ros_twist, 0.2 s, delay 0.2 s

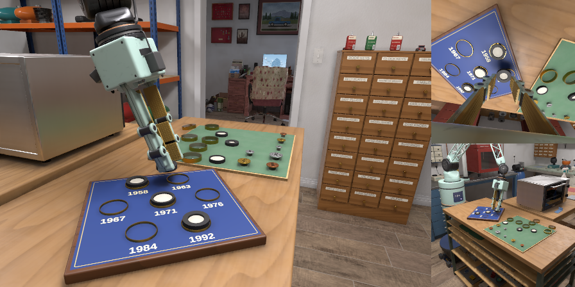R 783 13 943, 6 -34 -94, 99 11 3, 44. Base. Camera 291 -255 1155, 90 29 -31, 32 -95 2

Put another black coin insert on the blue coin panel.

twist: {linear: {x: -0.213, y: 0.066, z: -0.027}, angular: {x: 0.02, y: 0.01, z: -0.41}}
gripper: {position: 0.039}
cmd_vel: {linear: {x: 0.000, y: 0.000}, angular: {z: 0.00}}
